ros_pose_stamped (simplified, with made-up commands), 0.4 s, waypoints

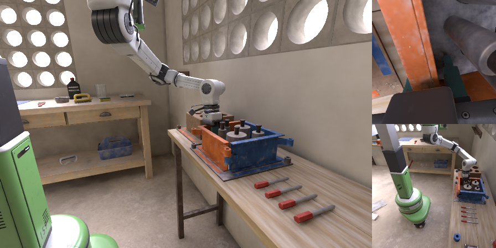R 685 -59 43, 0 -13 -99, -1 -99 13, 28. Base. Camera 304 -742 335, 34 90 -27, 93 -36 -3
pose: {position: {x: 0.6853, y: -0.0592, z: 0.0427}, orientation: {x: 0.998, y: -0.007, z: -0.002, w: 0.066}}
gripper: {position: 0.0276}
base: {forward: 0.0000, left: 0.0000, turn_left: 0.000}

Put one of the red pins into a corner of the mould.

pose: {position: {x: 0.6850, y: -0.0519, z: 0.1293}, orientation: {x: 1.000, y: -0.007, z: 0.002, w: 0.000}}
gripper: {position: 0.0306}
